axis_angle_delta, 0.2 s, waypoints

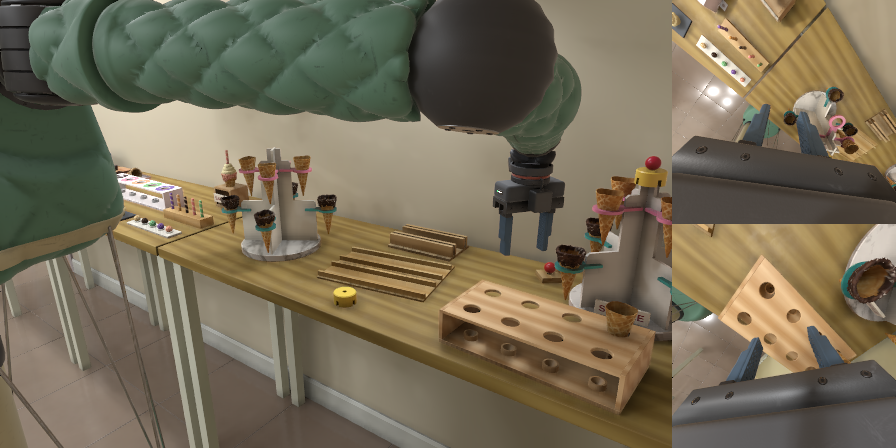R 695 -582 190, -1 1 -100, 87 -50 -1, 64. L 672 410 424, -1 0 -100, 64 -77 -1, 39. Base. Camera -132 -1004 555, 63 71 -33, 74 -67 -4

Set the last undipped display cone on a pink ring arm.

right position: 0.7 -6.2 -1.1; rotation: 0.33 0.92 -0.19 0.4
left position: 0.0 0.0 0.0; rotation: -0.68 0.73 0.05 0.2
base: 0.0 0.0 0.0
